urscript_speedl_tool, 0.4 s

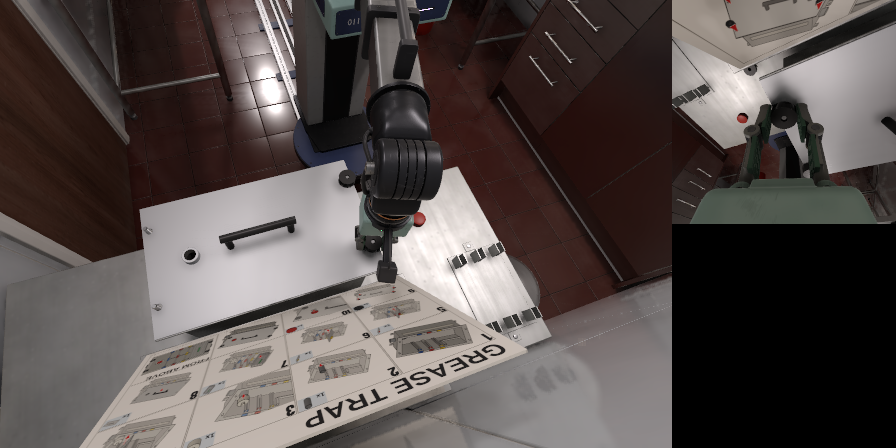R 100 559 224, 0 100 0, -100 0 2, 32. Camera 767, 5 91 42, 100 -6 0

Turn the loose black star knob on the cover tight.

speedl(in_tool([0.001, 0.001, 0.001, 0.00, -0.01, 1.96]), a=5)
rq_move(254)
